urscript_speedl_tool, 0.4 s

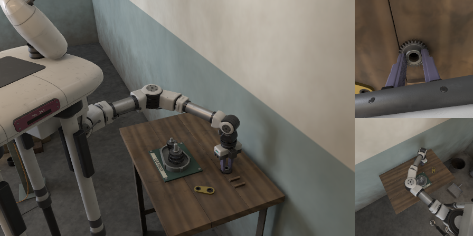R 192 952 1095, 0 100 0, 88 0 47, 27. Base. Camera 976, -1 53 85, 100 3 0

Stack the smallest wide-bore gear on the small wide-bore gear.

speedl(in_tool([0.013, -0.017, -0.054, 0.00, 0.00, 0.00]), a=5)
rq_move(254)
set_base([0.000, 0.000, 0.000])
